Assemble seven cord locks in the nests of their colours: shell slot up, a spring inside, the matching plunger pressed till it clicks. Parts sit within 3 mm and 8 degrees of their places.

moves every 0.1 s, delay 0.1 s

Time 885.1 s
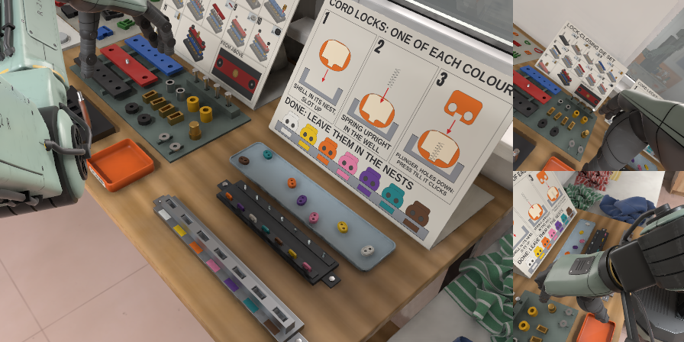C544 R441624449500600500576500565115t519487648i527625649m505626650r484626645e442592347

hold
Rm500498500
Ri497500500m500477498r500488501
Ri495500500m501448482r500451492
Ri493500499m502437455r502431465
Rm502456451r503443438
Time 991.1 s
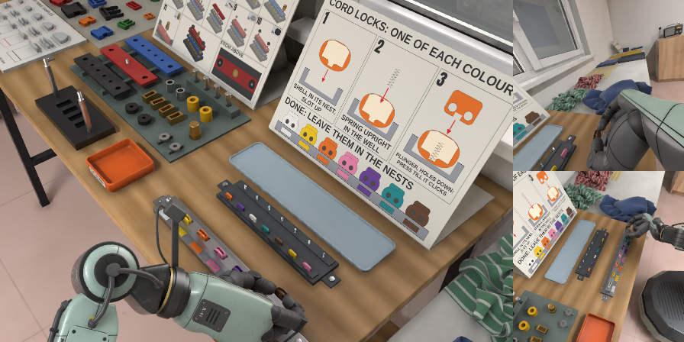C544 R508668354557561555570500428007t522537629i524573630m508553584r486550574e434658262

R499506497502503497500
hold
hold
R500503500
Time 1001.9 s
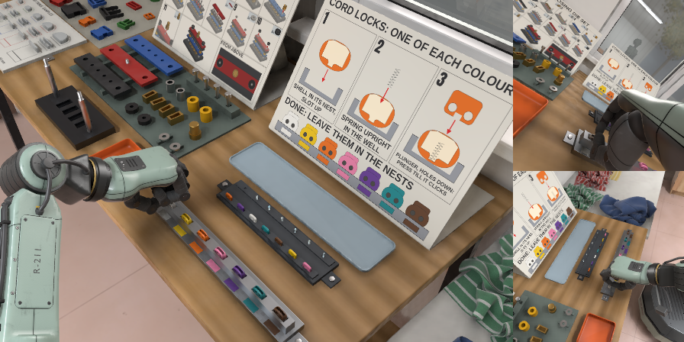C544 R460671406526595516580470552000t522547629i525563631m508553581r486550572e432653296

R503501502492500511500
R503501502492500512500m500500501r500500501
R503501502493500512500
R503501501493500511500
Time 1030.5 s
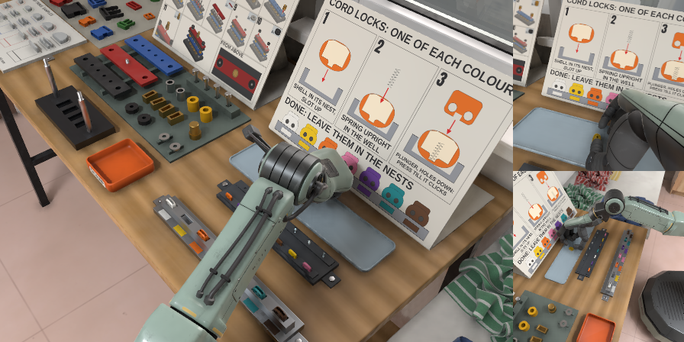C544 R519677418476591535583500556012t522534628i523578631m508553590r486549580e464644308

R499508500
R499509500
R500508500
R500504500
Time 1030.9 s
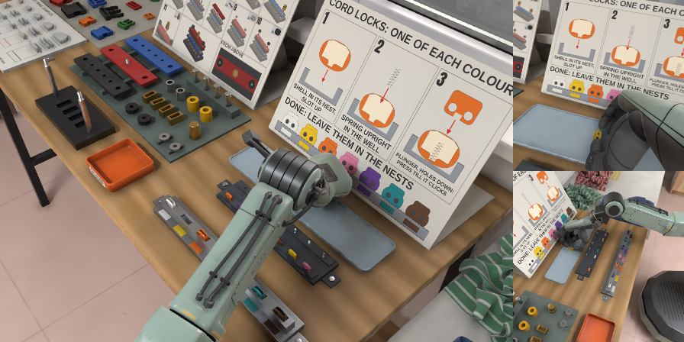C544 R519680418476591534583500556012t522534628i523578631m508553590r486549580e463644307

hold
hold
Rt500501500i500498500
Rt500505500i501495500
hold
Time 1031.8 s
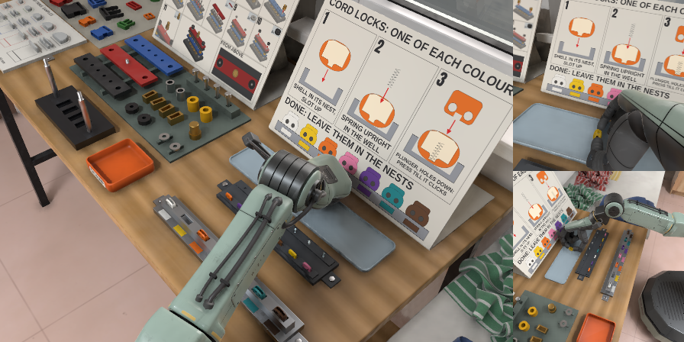C544 R519681418476591535583500556007t522537629i524574631m508553590r486549580e463645307

Rt500503499i500497499
Rm500500496r500500496
Rm500500496r500500497
Rm500500496r500501497
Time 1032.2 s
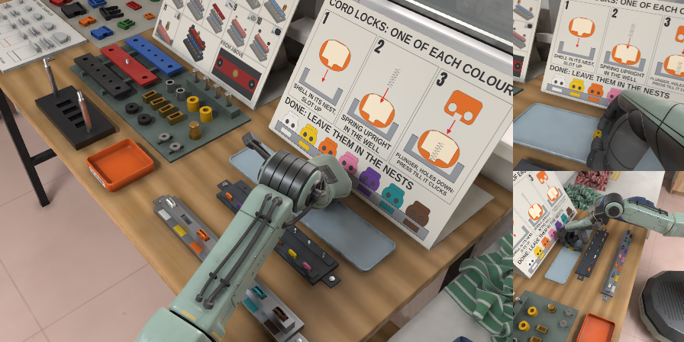C544 R519681418476591535583500556006t522537629i524573630m508552584r486549574e463645307

R500500500m500500497r500501498
R500496500496500497500m500501498r500501498
R499493501491500493500
R499493502487500491500
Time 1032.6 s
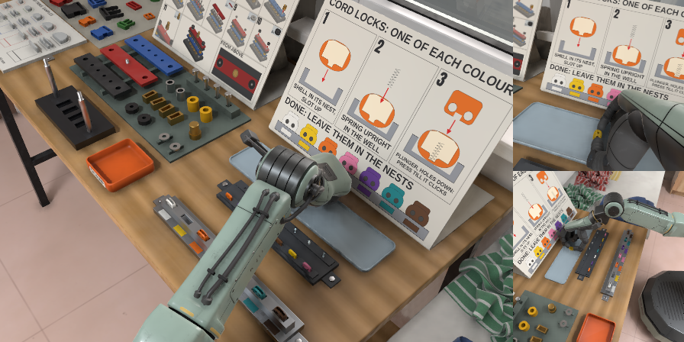C544 R520679418479593531583500556006t522537629i524573631m508553581r486550572e463644308

R499495502486500491500
R499496502485500490500
R499497502485500490500
R498497502485500490500
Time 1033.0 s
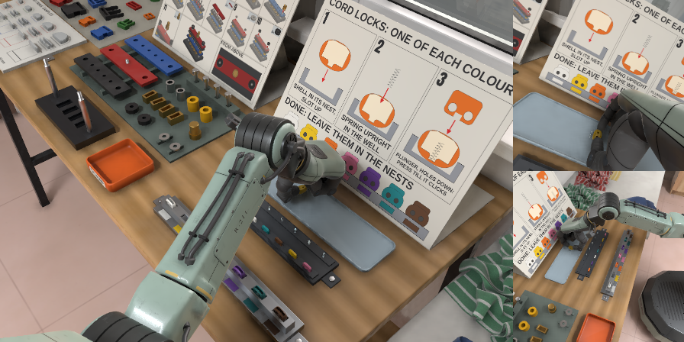C544 R520678418493599510583500556007t522537629i524573631m508553580r486550571e462640316

R498498502485500490500
R498499502485500490500
R499499502485500490500
R499498502485499490500
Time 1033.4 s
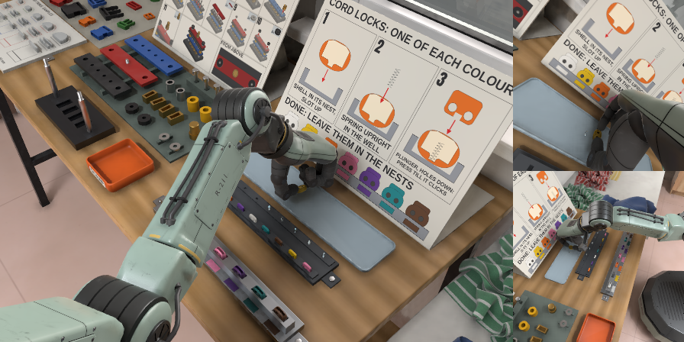C544 R520677418508599488583500556006t522537629i524573631m508553580r486550571e460635324

R498499502485499490500
R498500502486500490500
R498500502486500490500
R498500502485500489500
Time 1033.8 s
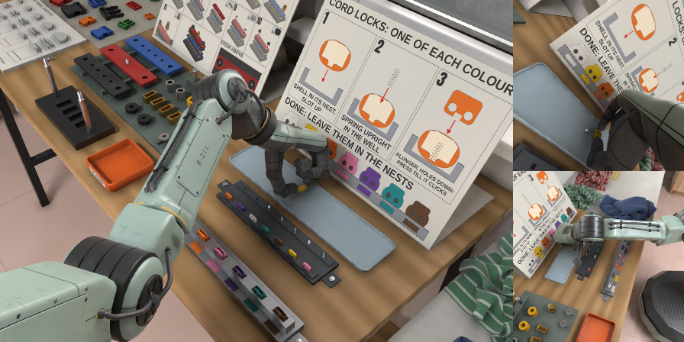C544 R520677418522592467583500556006t522537629i524573631m508553580r486550571e458628333

R499500502485500490500t501504499
R499500502487500491500
R499500502489500492500
R499501501492499494500
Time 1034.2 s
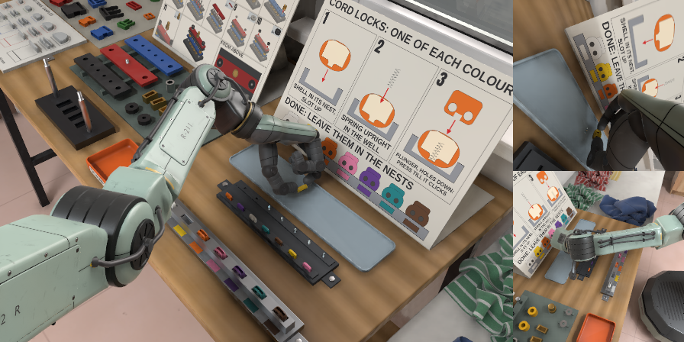C544 R520676418535578448583500556006t523537629i524573631m508553580r486550571e456618344

R500500500t500503499
R502499497500500500500
R505498492503500502500t500502499m500500501r500500501
R506499490507500505500
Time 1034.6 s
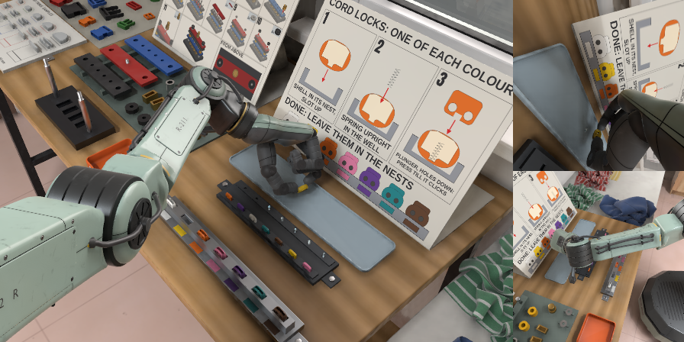C544 R520676417537575445583500556006t522537629i524573631m508553580r486550571e455613347

R505500492511500508500
R504499495513500509500
R504500495514500509500
R504500495514501510500
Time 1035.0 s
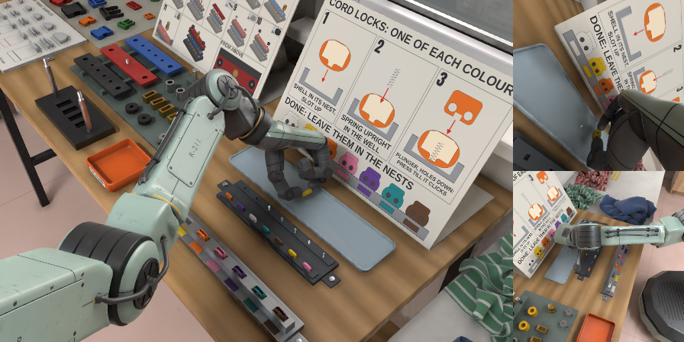C544 R522676414530585457582500557006t522537629i524573631m508553581r486550572e457625337

R503500495514501510500t500503498
R503500496514500510500i500497499
R503501495514500510500m500500499
R503501496514500510500r500500499
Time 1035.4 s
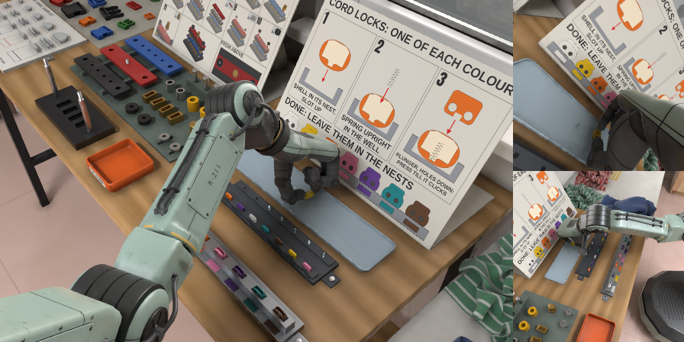C544 R523676413514597479583500557006t522537628i524573631m508553581r486550572e460633327

R502502497514500510500
R502502497515500510500
R502502497515500510500
R502502498514500510500
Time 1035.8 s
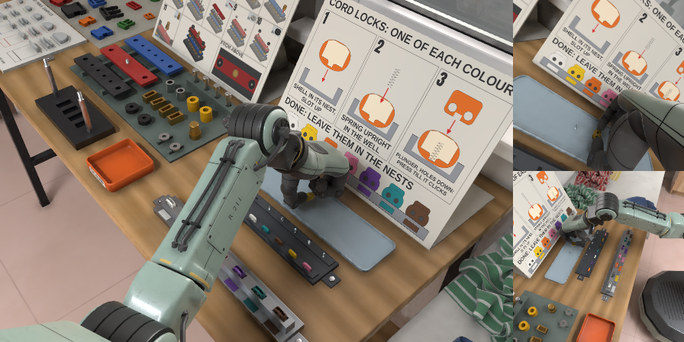C544 R523677413499600501582500557006t522537628i524573631m508553580r486550571e462639318

R502502498514500510500
R502503497514501510500
R502503498515501510500
R501504498513500509500
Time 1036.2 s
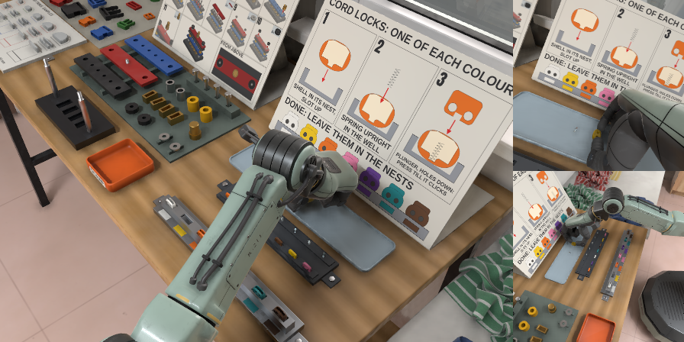C544 R523678413484596522583500556006t522537628i524573631m508553580r486550571e464643310

R501507498510500507500
R501508499507500504500
hold
hold
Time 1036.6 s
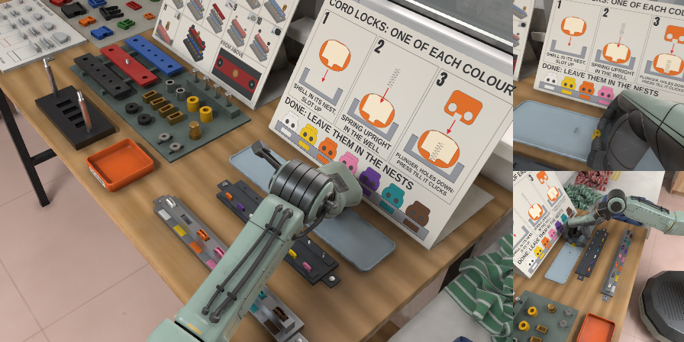C544 R523680413476591535583500556006t522537628i524573631m508553580r486550571e464646304

hold
Rt500502500i500498500
Rt500501500i500499500
Rt500499500i500501500
